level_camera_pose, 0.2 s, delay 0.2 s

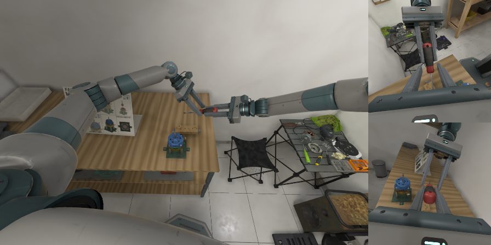R 123 545 519, -84 43 33, 29 -16 94, 31. L 89 547 533, 63 74 -24, -36 0 -93, 50. Base. Head 16 51. Camera 1645, 0 78 63, 100 0 0
R531636380416543533529484594031 L522637383563574476464500407050 B500500500 E500500

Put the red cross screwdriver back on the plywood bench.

R531636380416543533529484594000 L524638383563574476464500407050 E501500
